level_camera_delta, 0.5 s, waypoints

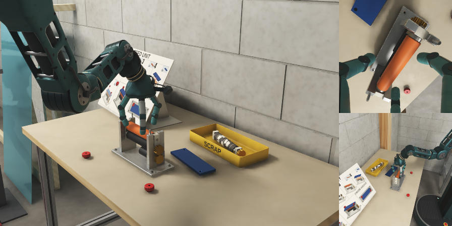R -90 426 1105, -1 100 0, -77 0 -63, 85, tips 0 -49 153, 44 26 153, -44 26 153. Base. Camera 552, 0 33 94, 100 0 0

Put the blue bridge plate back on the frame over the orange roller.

R555456495501500500519t500489499i508505500m492505500 B500500499
